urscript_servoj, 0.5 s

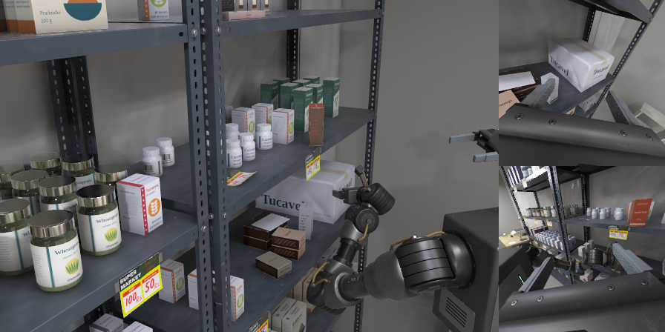R joints 82 38 -25 135 -53 10 -67, 372 -53 436, 8 99 -7, 98 -7 16, 110. L joints 46 16 -30 123 -13 -89 -133, 647 155 224, 96 -4 -26, -4 -100 0, 96. Torso joints 669. Camera -750 855 838, 92 -23 -32, -25 -97 -1
servoj([1.4390, 0.6694, -0.4360, 2.3517, -0.9185, 0.1791, -1.1692]) # right
rq_move(0) # right
servoj([0.8054, 0.2812, -0.5259, 2.1430, -0.2326, -1.5505, -2.3281]) # left
rq_move(32) # left
set_torso([0.669])

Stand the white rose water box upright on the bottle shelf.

servoj([1.4509, 0.6677, -0.4346, 2.3454, -0.9219, 0.1838, -1.1623]) # right
servoj([0.8070, 0.2691, -0.5146, 2.1428, -0.2221, -1.5579, -2.3539]) # left
set_torso([0.614])
